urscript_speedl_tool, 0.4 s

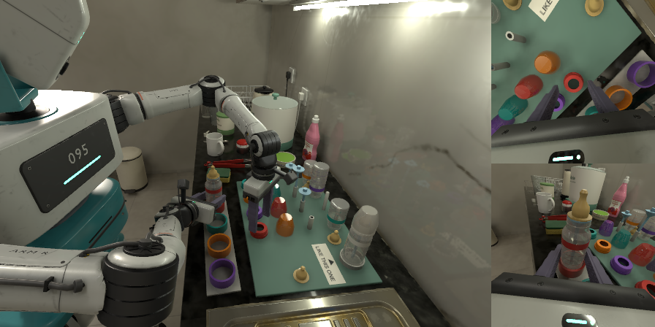R -94 532 669, 31 37 87, 94 1 -34, 54. L 57 530 558, 0 100 0, -54 0 -84, 70. Base. Camera 589, 1 51 86, 100 -3 0

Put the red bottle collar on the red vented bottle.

speedl(in_tool([0.000, 0.000, 0.000, 0.00, 0.00, 0.00]), a=5) # right
rq_move(168) # right
speedl(in_tool([0.002, 0.002, 0.011, 0.00, 0.00, 0.00]), a=5) # left
rq_move(115) # left
set_base([0.000, 0.000, 0.000])
